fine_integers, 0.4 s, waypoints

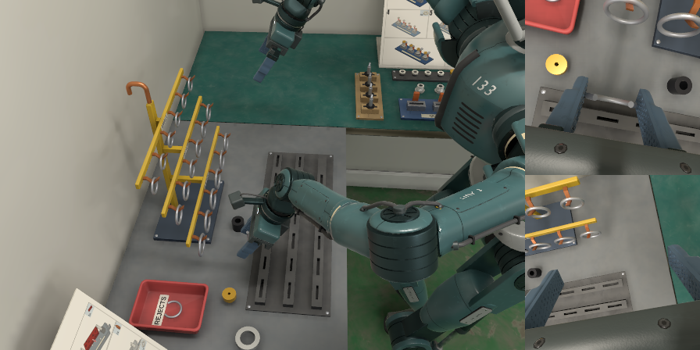R 524 -234 296, 50 -3 -87, -7 -100 -1, 110. L 552 154 108, 50 -5 -87, -7 -100 1, 51. Base. Camera 459 794 969, 5 -70 -72, -100 -4 -4
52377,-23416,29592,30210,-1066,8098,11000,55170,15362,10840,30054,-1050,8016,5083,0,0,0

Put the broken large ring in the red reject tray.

52376,-23406,29613,30201,-1068,8099,11000,58623,24438,10699,30079,-1026,8032,4543,-15,8,1
